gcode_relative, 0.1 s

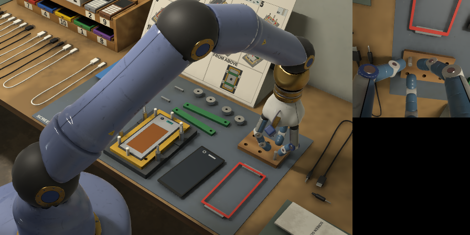R 551 -191 57, 0 0 -100, 33 94 0, 22, tips 0 -19 146, 16 10 147, -16 10 147. Base. Camera -268 -530 865, 60 47 -65, 63 -78 2

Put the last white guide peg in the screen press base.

G91 G1 X0.1 Y-0.1 Z-0.7 A0.0 B0.0 C0.0 S20.4
M100 (index) -1.0 -1.1 0.0
